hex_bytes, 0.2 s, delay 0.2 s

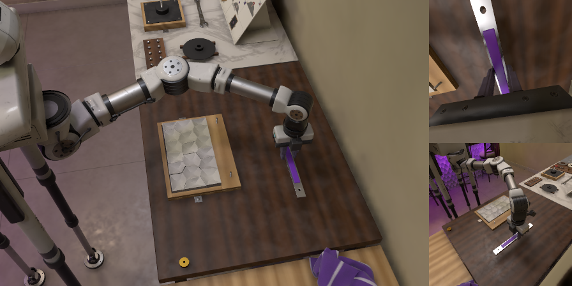R 236 1078 807, 0 100 1, 99 0 15, 25. Base. Camera 1154, 0 78 62, 100 0 0

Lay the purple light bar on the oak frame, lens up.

96C57F8018077F67D6FF8800800800
